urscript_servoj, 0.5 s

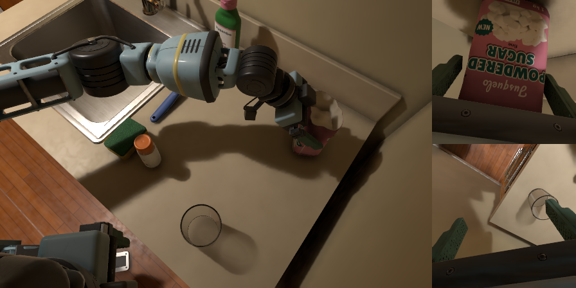R joints 144 16 -90 91 -60 97 -103, 432 -24 267, 0 0 -100, 0 100 0, 110. L joints 103 28 -67 50 67 -50 5, 806 276 96, 71 -18 -68, 26 97 1, 110. Torso joints 432. Camera 547 -14 611, 5 45 -89, 99 -11 0
servoj([2.5172, 0.2760, -1.5702, 1.5921, -1.0548, 1.6985, -1.7906]) # right
rq_move(0) # right
servoj([1.7938, 0.4957, -1.1675, 0.8787, 1.1678, -0.8699, 0.0891]) # left
rq_move(0) # left
set_torso([0.432])

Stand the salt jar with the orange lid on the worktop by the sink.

servoj([2.5151, 0.2758, -1.5714, 1.5914, -1.0559, 1.6976, -1.7919]) # right
servoj([1.8544, 0.6908, -1.1757, 1.2246, 1.1659, -1.0207, 0.2587]) # left
